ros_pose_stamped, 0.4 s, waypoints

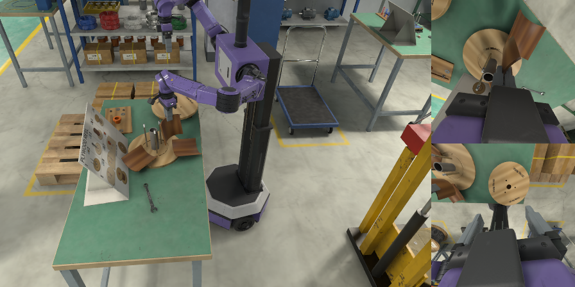R 402 -135 1297, 0 0 -100, 0 -100 0, 94. L 469 173 1069, -1 0 -100, -27 96 0, 7. Base. Camera 656 1408 1981, -25 -71 -66, -95 30 3
right_pose: {position: {x: 0.4023, y: -0.1352, z: 1.2968}, orientation: {x: 1.000, y: 0.000, z: 0.000, w: 0.000}}
right_gripper: {position: 0.0940}
left_pose: {position: {x: 0.4695, y: 0.1727, z: 1.0688}, orientation: {x: 0.135, y: -0.991, z: 0.000, w: 0.003}}
left_gripper: {position: 0.0066}
base: {forward: 0.0000, left: 0.0000, turn_left: 0.000}

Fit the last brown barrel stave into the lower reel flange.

right_pose: {position: {x: 0.4022, y: -0.1354, z: 1.2967}, orientation: {x: 1.000, y: -0.001, z: 0.000, w: 0.000}}
left_pose: {position: {x: 0.4779, y: 0.1550, z: 1.1602}, orientation: {x: 0.092, y: -0.996, z: 0.002, w: -0.010}}
left_gripper: {position: 0.0060}
base: {forward: -0.0001, left: 0.0000, turn_left: 0.001}
